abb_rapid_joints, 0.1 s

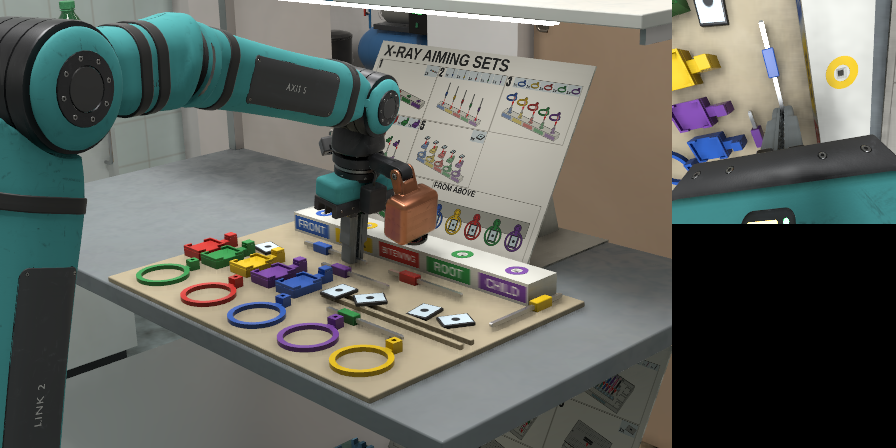R joints -35 11 97 8 71 102, 615 430 23, -5 13 -99, 94 35 0, 4. Camera 92 -961 545, 32 90 -31, 94 -35 -4
MoveAbsJ [-35.4,10.5,96.7,8.1,70.8,102.2], vmax, fine, tool0;
g_MoveTo 3.8;

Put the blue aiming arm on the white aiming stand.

MoveAbsJ [-35.4,10.3,96.3,8.0,71.4,102.4], vmax, fine, tool0;
g_MoveTo 0.5;
